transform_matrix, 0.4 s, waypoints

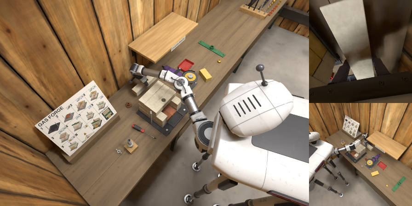R 781 -417 98, -14 -29 -95, 92 -40 -1, 56. Base. Camera 370 415 1252, 19 -50 -85, -94 -34 -1
matrix: 0.373 0.917 -0.138 0.781 0.870 -0.398 -0.290 -0.417 -0.321 -0.012 -0.947 0.098; gripper: 0.056
base: 0.000 0.000 0.000

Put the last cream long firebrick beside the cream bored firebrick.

matrix: 0.346 0.930 -0.127 0.762 0.879 -0.368 -0.304 -0.323 -0.329 -0.007 -0.944 0.211; gripper: 0.043
